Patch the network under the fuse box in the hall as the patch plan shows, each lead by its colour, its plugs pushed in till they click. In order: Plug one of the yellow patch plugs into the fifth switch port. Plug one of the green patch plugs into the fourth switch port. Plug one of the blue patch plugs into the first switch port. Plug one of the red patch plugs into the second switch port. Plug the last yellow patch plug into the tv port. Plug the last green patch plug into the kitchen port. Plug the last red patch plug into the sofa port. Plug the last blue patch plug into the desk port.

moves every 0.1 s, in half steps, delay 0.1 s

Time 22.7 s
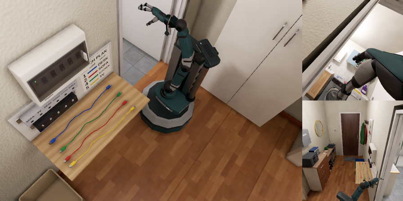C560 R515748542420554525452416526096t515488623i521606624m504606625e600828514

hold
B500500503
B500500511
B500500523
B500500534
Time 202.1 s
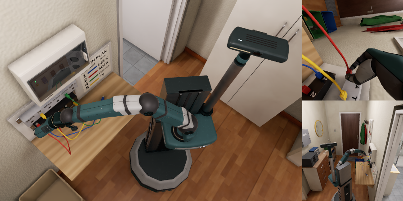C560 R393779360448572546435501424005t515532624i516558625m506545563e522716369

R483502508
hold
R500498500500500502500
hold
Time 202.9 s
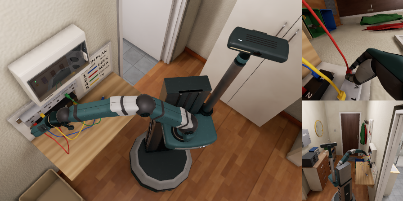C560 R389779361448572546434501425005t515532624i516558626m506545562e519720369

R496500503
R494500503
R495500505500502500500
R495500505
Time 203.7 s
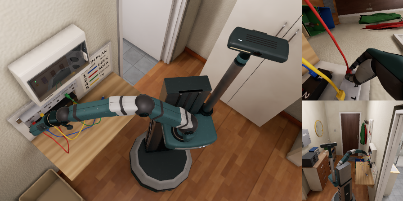C560 R387779362447571546434499425005t516532624i516558626m506545562e518721370

R495500505
R495502505
hold
hold
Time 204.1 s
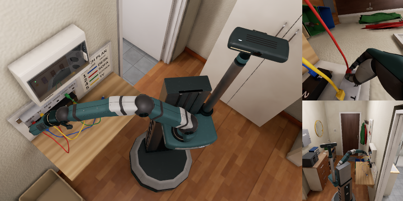C560 R386779363447571547434499425005t516532624i516558626m506545562e517721370

hold
R495502505498502500500t502514496i502486495m500500501
R493502507t502523492i503478490
R489502510t503528488i505473486
R490502512t502529488i503472485
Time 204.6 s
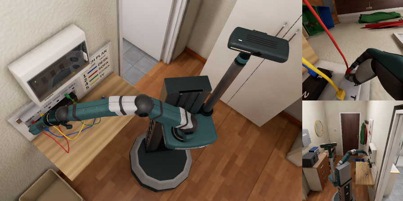C560 R386779363447571547433498426004t517533624i518558626m506545563e517722370

R488502512500502500500
R486502516i504472486m500500499
R486502518
R485502520500502502500
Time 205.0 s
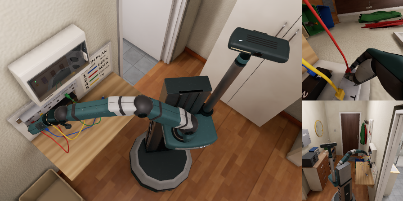C560 R385779364447571547433499426003t518533624i517557625m506545563e516723370

R483502521
R484502518
hold
hold
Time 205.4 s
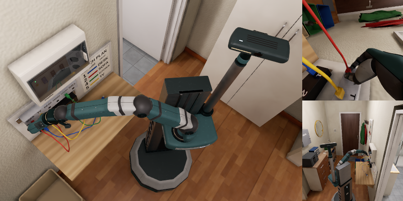C560 R384779365448571547432499426004t519533624i517557625m506545563e515724370

hold
R488502516
hold
hold
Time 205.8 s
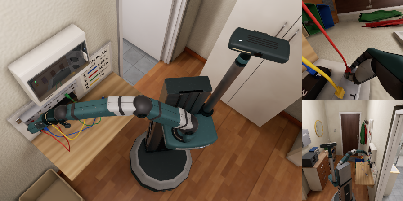C560 R384779365448571547432499427004t519533624i517557625m506545562e515724371

R491502509
R498502500500500500500
R501502496500498500500
R504502497
hold
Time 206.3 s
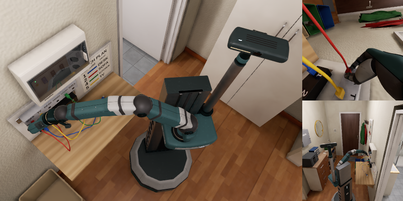C560 R384779365447571547433499426004t518533624i517557625m506545562e516723370

R502500498
hold
R502500498
hold
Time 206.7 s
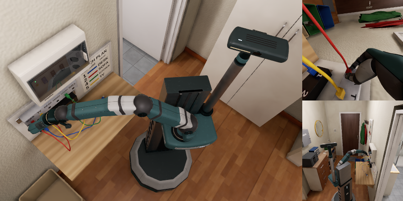C560 R385780364447571547433499426004t517533624i516557625m506545562e516723370

hold
hold
R500500498t503526489i505475488
R500500500t501512497i502488496
R500498500t500499500i500501500
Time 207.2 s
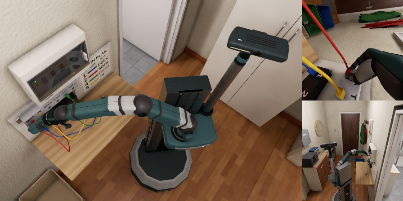C560 R385780364447571547433499426004t517533624i516557625m506545562e516723370

Rt500497500i500502500
R500500500t500496500i500504500
R504496497t499490500i499513500m500500502
R520470487500498500500m500499507
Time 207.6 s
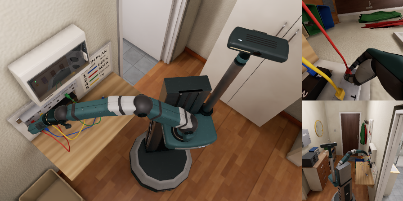C560 R385779364447571547433499426009t517529624i516560625m506545562e516723370

R541444478500496500500t499495500i499508500m500499505
R563448491502496502500i500502500m500499508
R579470513m500500502
R583490531502500502500t500501500m500500502
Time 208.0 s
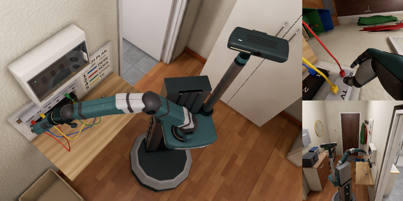C560 R395770362445570546435499424021t516521624i515571626m506544571e524714370

R584502538504502501500m500500502
R583508541504502501500m500500502
R576508540504504501500m500500502
R548504527m500500502
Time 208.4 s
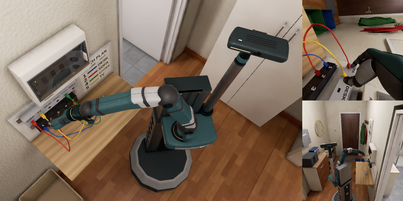C560 R414770369444567549434499425020t516522624i515571626m506544572e541702373

R516502512
hold
hold
hold
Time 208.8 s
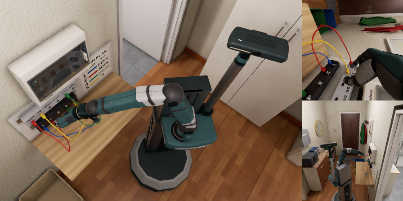C560 R417771372445567550433500426020t516522624i515571626m506543574e546700374

hold
B502500498
B509500492
B518500484
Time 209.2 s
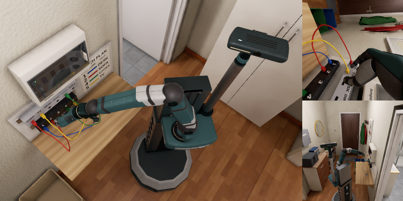C560 R417771373445567550432500426020t516522624i515571626m506543574e546700374

B527500481
B536500477
R500500500 B544500469
B550499462
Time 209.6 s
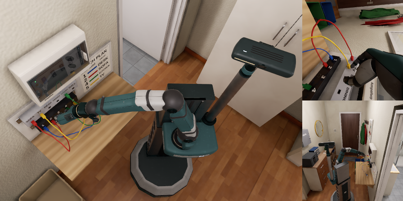C560 R418771376450567555426500432020t516522624i515571626m506543574e545700365

R500500500 B555499454
B560499449
R500500502 B564499443
B567498438
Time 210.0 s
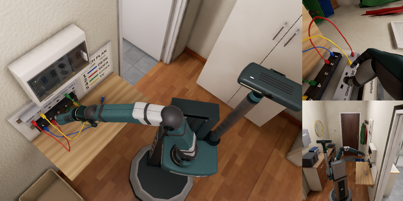C560 R419771376460567563416500446020t516522624i515571626m506543574e544700347

B567498435
B567498435
B566498435
B563498437
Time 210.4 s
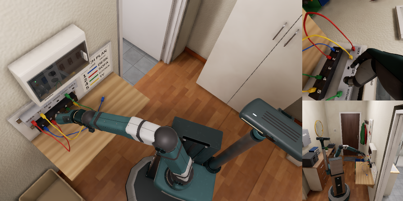C560 R421771378471567569408500461020t516522624i515571626m506543574e538700324

B559498440
B554498445
B548498451
B540499459
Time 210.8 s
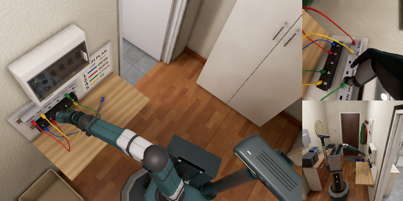C560 R423771379484567573402500479020t516522624i515571626m506543574e529700306

R500500500 B532499469
R500500502 B524500476
B515500485
R500500500 B506500492
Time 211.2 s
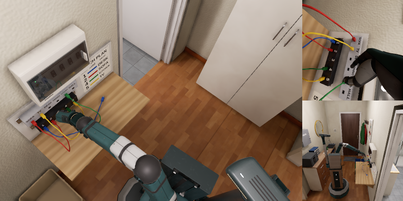C560 R424771380492567574401500489020t516522624i515571626m506543574e522700297

B497500488
R500500500 B490500472
R502500502 B485501455
R503500504 B483501445
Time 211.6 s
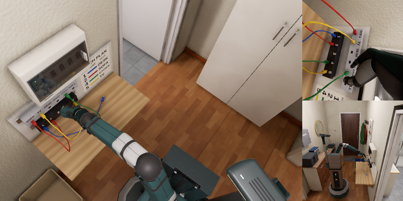C560 R429771387495567574400500493020t516522624i515571626m506543574e523700299

B482501443
B484501450
B488501464
R498500498 B494500483
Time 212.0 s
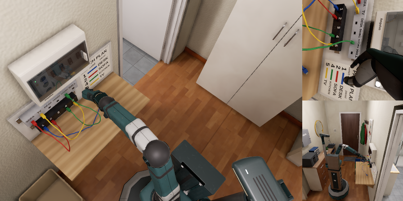C560 R455771415508567574401500511020t516522624i515571626m506543574e530700311

R497500496
R497500496
hold
hold
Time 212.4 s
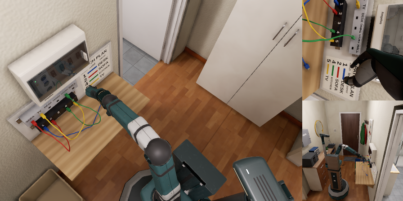C560 R457771417509567574401500513020t516522624i515571626m506543574e531700313

R514500544500506500500
R528504585500512500500
R532526594500514500500
R528548581500512500500
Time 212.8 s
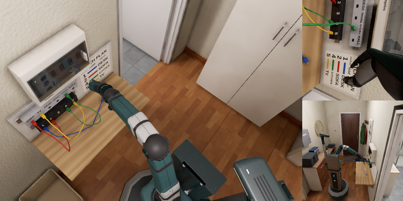C560 R461772429514567573402500519020t516522624i515571626m506543574e530702318

R517574550
R509598523
R505606507
R502608502
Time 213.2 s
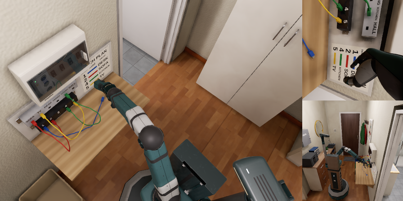C560 R464787438517567572403500523020t516522624i515571626m506543574e526710328

R502608500500500500500
R500606498
R493600491
R485590480500496502500
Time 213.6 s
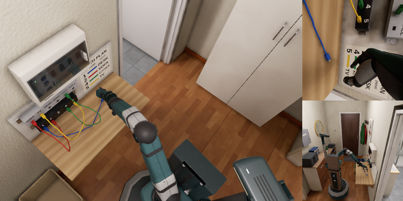C560 R464813438517567572403500523020t516522624i515571626m506543574e521718337

R475562465502494500500
R467534456502492500500
R477514467500494500500
hold
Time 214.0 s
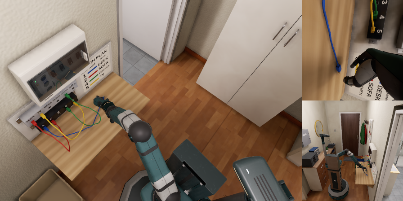C560 R459825431514567573402500518020t516522624i515571626m506543574e516724339

hold
hold
R491522509
R485542520
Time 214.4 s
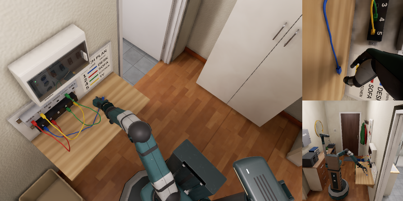C560 R458826430513567573402500518020t516522624i515571626m506543574e515724339

R485548524
R491540522t500505500i500495500
R498530516
R500526512500502500500t500505500i500494500
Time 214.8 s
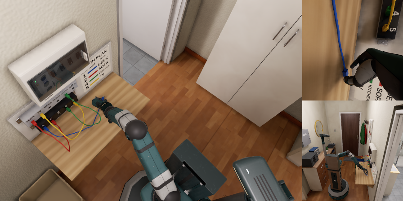C560 R456835435514567573402500518017t516525624i515569626m506543574e512732344

R501516506t499504500i500494500
R500504502t499504500i500494500
Rt500504500i500494500
Rt500504500i500494500
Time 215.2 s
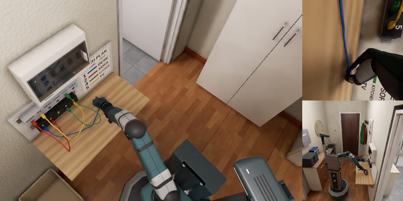C560 R456838437514567573402500519008t515530624i515562626m506544574e511736346

Rt500505500i501494500
Rt500502499i500497499
Rt500506498i501493497m500500499
Rt501511496i502489495m500500497
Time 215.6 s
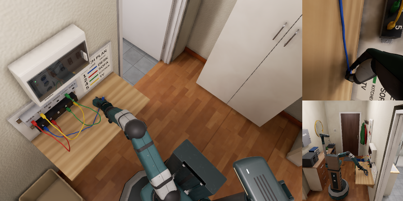C560 R456838437514567573402500519005t515531625i516559626m506544574e511736346

Rt501512496i502488496
Rt501512496m500500497
Rt501512497m500500497
Rm500500497
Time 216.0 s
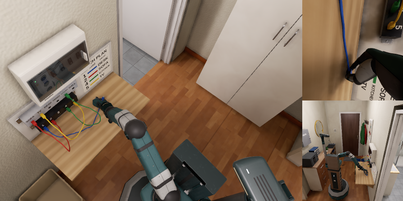C560 R456838437514567573402500519004t515532624i516558626m507544571e511736346

Rm500500497
hold
Rm500500497
hold
R502500500m500500497
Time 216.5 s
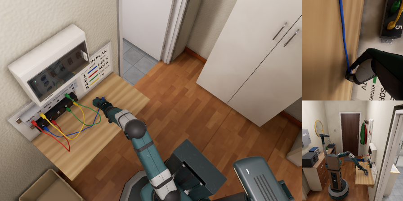C560 R456838437514567573402500519004t515532624i516558626m507544566e511736346

hold
hold
Rm500501498
R509484491
R529454474
